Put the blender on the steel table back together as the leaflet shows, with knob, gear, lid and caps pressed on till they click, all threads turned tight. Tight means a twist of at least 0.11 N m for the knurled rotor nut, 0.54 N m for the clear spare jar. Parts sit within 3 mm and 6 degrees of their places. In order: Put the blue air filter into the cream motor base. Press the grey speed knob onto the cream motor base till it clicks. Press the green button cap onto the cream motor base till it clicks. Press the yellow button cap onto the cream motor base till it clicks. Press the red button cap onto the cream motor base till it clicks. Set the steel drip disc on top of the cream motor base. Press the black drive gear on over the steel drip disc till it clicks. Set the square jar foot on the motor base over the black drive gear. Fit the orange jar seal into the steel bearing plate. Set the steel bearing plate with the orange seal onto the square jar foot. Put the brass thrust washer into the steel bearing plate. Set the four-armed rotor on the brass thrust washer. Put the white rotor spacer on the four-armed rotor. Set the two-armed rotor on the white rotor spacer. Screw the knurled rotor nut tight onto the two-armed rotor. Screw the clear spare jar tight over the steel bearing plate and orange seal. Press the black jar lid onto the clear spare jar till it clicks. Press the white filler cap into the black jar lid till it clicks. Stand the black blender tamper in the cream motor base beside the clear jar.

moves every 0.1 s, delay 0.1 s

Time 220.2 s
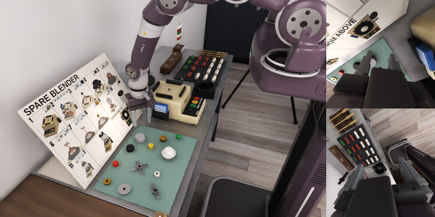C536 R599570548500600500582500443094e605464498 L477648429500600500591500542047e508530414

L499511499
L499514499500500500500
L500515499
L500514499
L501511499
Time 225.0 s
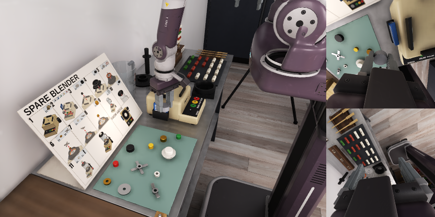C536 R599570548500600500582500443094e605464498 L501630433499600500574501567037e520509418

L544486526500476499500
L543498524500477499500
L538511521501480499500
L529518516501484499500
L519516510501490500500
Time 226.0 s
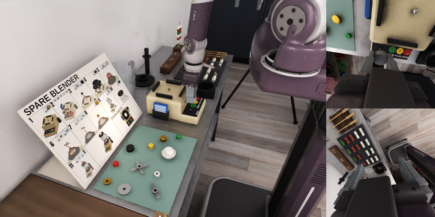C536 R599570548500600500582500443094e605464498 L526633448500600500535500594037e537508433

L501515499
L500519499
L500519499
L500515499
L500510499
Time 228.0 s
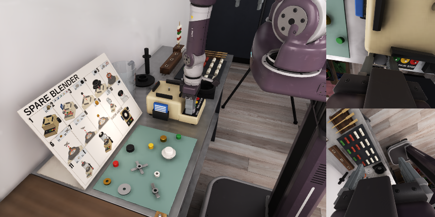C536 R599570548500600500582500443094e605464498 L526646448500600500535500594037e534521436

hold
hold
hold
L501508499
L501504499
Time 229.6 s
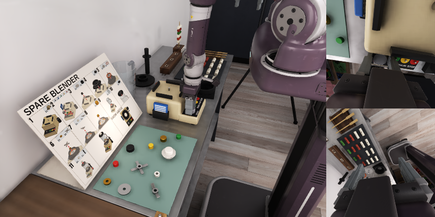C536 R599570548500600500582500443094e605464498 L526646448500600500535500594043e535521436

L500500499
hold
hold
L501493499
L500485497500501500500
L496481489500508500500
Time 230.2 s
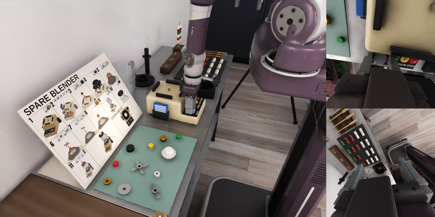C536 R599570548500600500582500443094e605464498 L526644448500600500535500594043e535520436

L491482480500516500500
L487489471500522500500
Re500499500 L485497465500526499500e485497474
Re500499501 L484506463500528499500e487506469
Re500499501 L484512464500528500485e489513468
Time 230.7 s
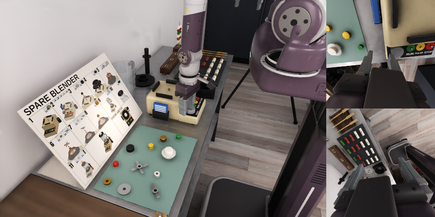C536 R599570548500600500582500443094e605464498 L520639434500600500567500575043e530513427

Re500499501 L486518467500525500500e490519472
Re500499501 L488521472500520500500e493522476
Re500498500 L491517480500514500500e497518481
L494511487500509500500e497512489
L497505493500505500500e498506495
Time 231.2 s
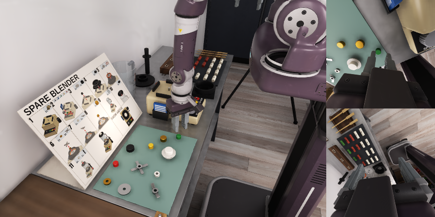C536 R599570548500600500582500443094e605464498 L514648420500600500590500545028e524522414

Le500502499
hold
hold
L500504499
Re500499500 L500509499e502510498
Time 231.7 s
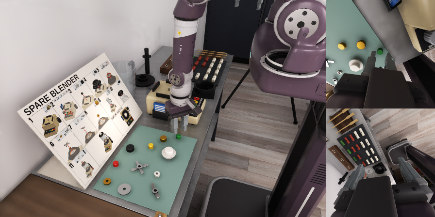C536 R599570548500600500582500443094e605464498 L513649419500600500591500542028e524523412

Re500498500 L500513499e504515497
L500515499
L500513499
L501510499
hold
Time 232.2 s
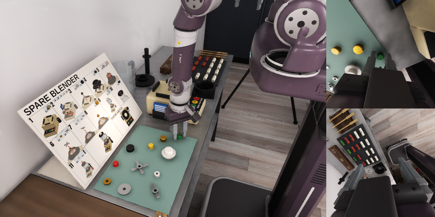C536 R599570548500600500582500443094e605464499 L513656419501600500591500542028e524530412

hold
L500499499
hold
L500500499500500500472
hold
hold
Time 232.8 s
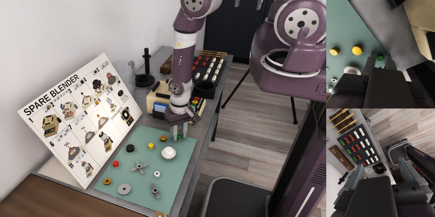C536 R599570548500600500582500443094e605464499 L513657419500600500591500542023e524531412

hold
L501498499
L501491500
L502482503501502501500
L506472512500508500500
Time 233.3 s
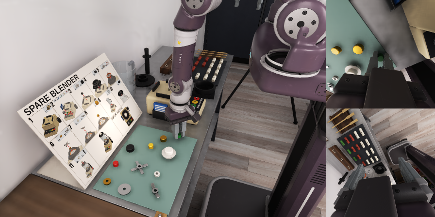C536 R599570548500600500582500443094e605464499 L513655419500600500591500542018e524530412

L510464520500514500500
L513460526500517500500
L515459530500519499500
L516460533500520499500
L516464536500521499500
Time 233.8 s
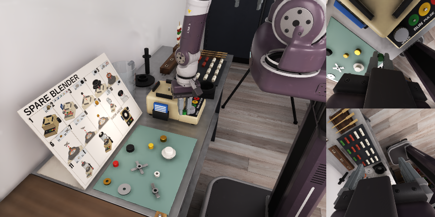C536 R599570548500600500582500443094e605464499 L519634433499600500599501514018e533513418

L518479541500524499500
L521496544500525499500
L519513540500522499500
L515524532501517499500
L509524520501511499500
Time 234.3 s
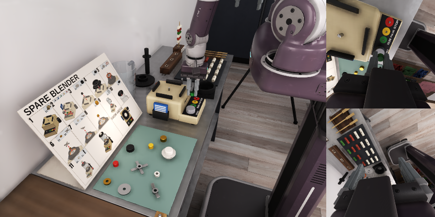C536 R599570548500600500582500443094e605464498 L528631454500600499596500473018e544509429

L505519509501506500500
L502510503
hold
hold
L501505499
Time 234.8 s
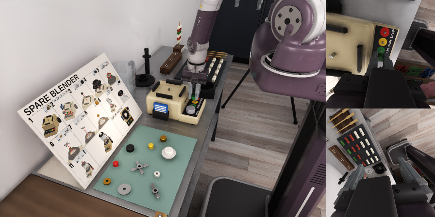C536 R599570548500600500582500443094e605463498 L530638459500600500594500466018e545517434

L501511499
L501512499
L501511499
L501509499
L501506498
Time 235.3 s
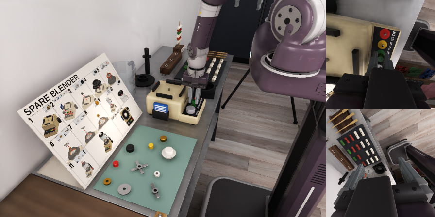C536 R599570548500600500582500443094e605464498 L531643459500600500594500466018e544521435

L500505498
L500504499
hold
hold
hold
L500503499
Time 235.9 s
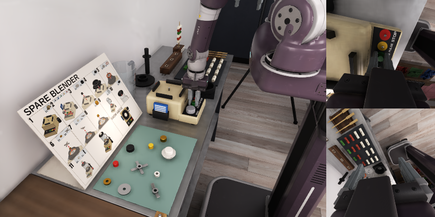C536 R599570548500600500582500443094e605464498 L531646459500600500594500466018e544524435

L500507499
L500508499
L501510500
L501511500
hold
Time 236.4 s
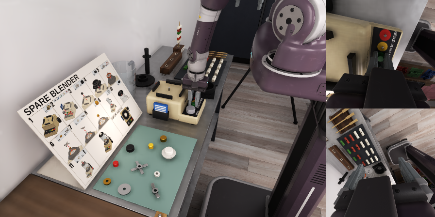C536 R599570547500600500582500443094e605463499 L531647458499600500594501466018e544525436

hold
L500507499
L500504499
L500501499
L501498500
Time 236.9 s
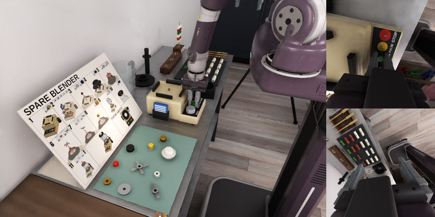C536 R599570548500600500582500443094e605464499 L531647458500600500594500466018e544525436

hold
hold
hold
hold
hold
L501499499501500499510
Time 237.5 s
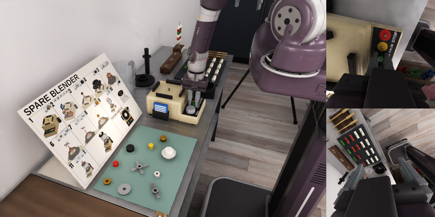C536 R599570548500600500582500443094e605464498 L531647458499600499594500466018e544525436

L501499499501500499506
L501499499500500500500
hold
L500500499
hold
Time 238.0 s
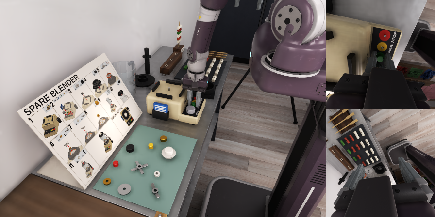C536 R599570548500600500582500443094e605464498 L531646459500600500594500466024e544525436

hold
hold
L501491499
L500480499
L498468496
L494460490
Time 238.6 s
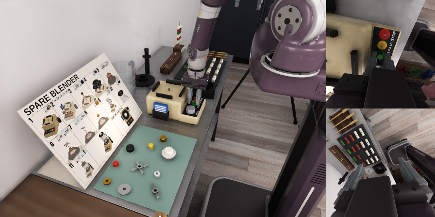C536 R599570548500600500582500443094e605464498 L531643459500600500594500466024e544521435

L485462480
L476469470e489474474
L470483463e484485472
L466497459500500500504
L466510458
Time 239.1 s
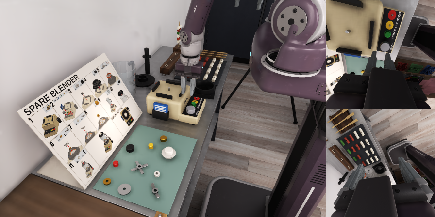C536 R599570548500600500582500443094e605463499 L521626447500600501594500466024e540506423

L467518460499499500500
L469524461
L469526461
L469526461
L469525461
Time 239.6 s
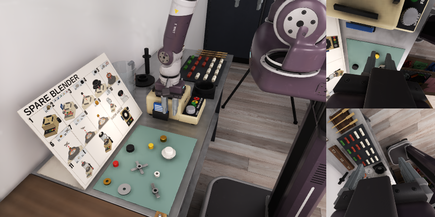C536 R599570548500600500582500443094e605464499 L503636426501600500594499466028e525514411

L471524463
L474522467
L480516475
L488511483500501501500
L495505491
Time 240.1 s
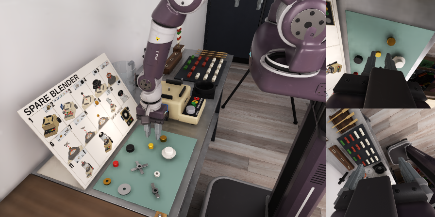C536 R598570548500600500582500443094e605464499 L488647408501600500594499467028e514526400

L499501497
hold
hold
hold
hold
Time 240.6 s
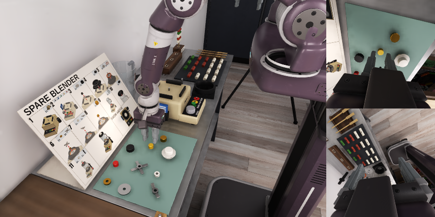C536 R599570548500600500582500443094e605463499 L487649406500600500594500466028e513528398

L501504499
L501509499
L500513499
L500514499
L501512499
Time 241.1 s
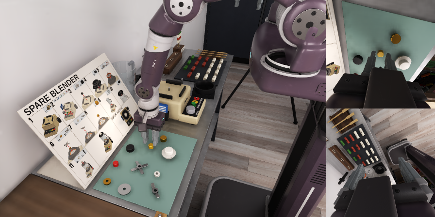C536 R599570548500600500582500443094e605464499 L487653406500600500594500466028e513531398

L501509499
L501505499
hold
hold
hold
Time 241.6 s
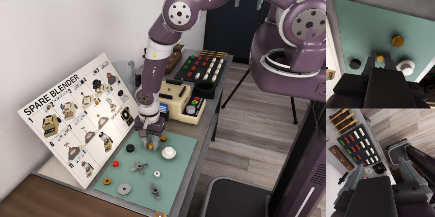C536 R599570548500600500582500443094e605463499 L487657406500600500594500466028e512535399

hold
L500499499500500500472
hold
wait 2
L501498500
L502491501
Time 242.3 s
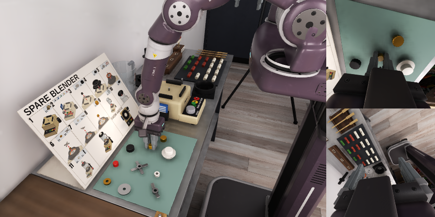C536 R599570548500600500582500443094e605463499 L487657406500600500594500466018e512535399

L505482505
L513475516
L521472526
L528471533
L530470536
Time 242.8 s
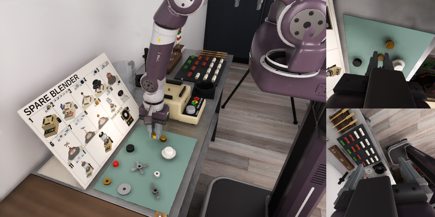C536 R599570548500600500582500443094e605463499 L491649411499600500594501466018e516525403

L530469537500500499500
L530469537
L531470537500501499500
L531473538e529480519
L533480540e528488520
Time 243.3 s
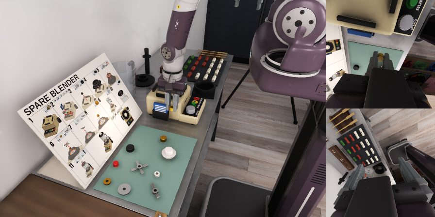C536 R599570548500600500582500443094e605464499 L508631433499600499594501465018e530510416

L534489542501501499500e526494523
L534497544e524502525
Re500500499 L534505543e522510525
L529517536501499499500
L523527527
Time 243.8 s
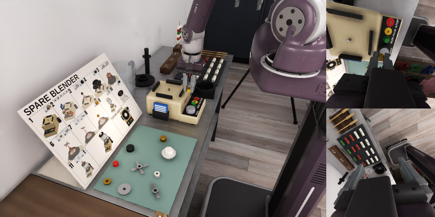C536 R599570548500600500582500443094e605464498 L526626456499600499593500464018e544508429

L515527517501499500500
L507520508
L503511502
L501503500
hold
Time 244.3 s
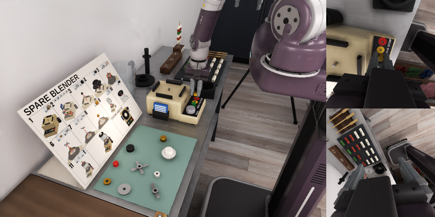C536 R599570548500600500582500443094e605463498 L533638465500600500594500466018e548519436

hold
L501505499
L501510499
L500512499
L500511499
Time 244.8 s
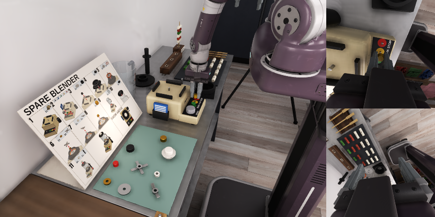C536 R599570548500600500582500443094e605464498 L533641465500600500594500466018e547521437

L501509498
L500506499
L500504500
L500503499
L501502499
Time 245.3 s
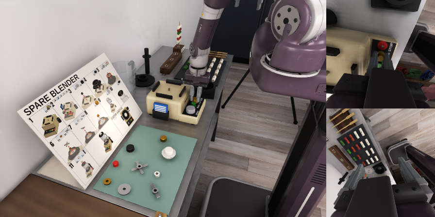C536 R599570548500600500582500443094e605464498 L533645465500600500594500466018e547525438

hold
hold
L500503499
L500507499
L500508499
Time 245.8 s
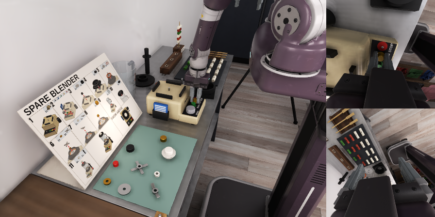C536 R599570548500600500582500443094e605464498 L533646465500600500594500466018e547526438

L501511499
L501512499
L501511499500500499500
hold
hold
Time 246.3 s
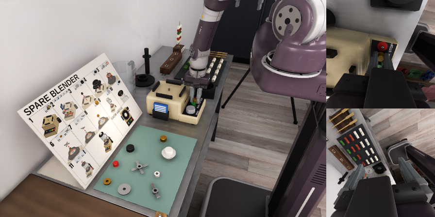C536 R599570547500600500582500443094e605464499 L533647465500600500594500466018e547527438

L501507499
L501504499
L501501499
L501498500
hold
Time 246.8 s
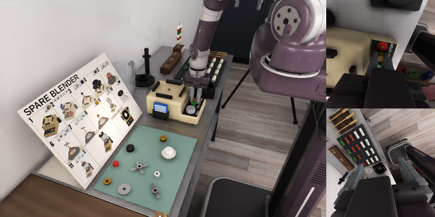C536 R599570548500600500582500443094e605464499 L533647465500600500594500466018e547526438

hold
hold
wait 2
L501499499500500500510
L501499499500500500507
hold
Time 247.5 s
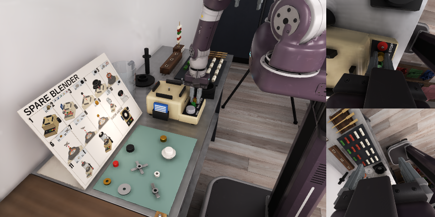C536 R599570548500600500582500443094e605464498 L533647465500600500594500466018e547526438

hold
hold
hold
hold
hold
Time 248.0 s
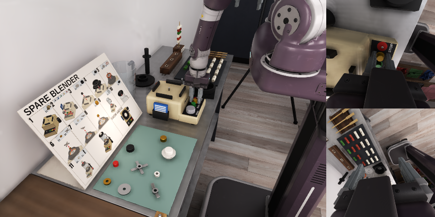C536 R599570548500600500582500443094e605464498 L533646465500600500594500466025e547526438

L500491499
L499480499
L497467496
L493459491
L483461480
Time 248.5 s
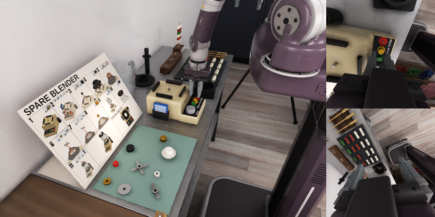C536 R599570548500600500582500443094e605464498 L532636464500600500594500466025e547519436

L473470469500499499500
L467484462500498499500
L463495459499498500504
L462501458499498500500
L462505458499498500500
